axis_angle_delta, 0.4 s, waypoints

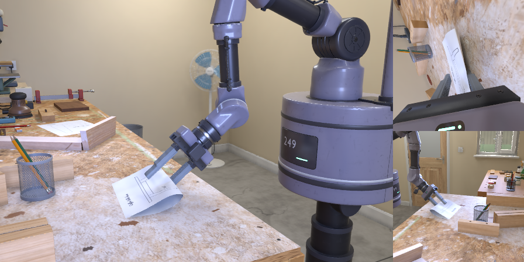R 551 -56 37, 76 -8 -64, -64 6 -77, 45. Camera 863 793 368, -43 -87 -22, -90 44 0

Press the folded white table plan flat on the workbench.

position: -2.8 0.3 0.1; rotation: -0.53 0.73 0.42 1.3
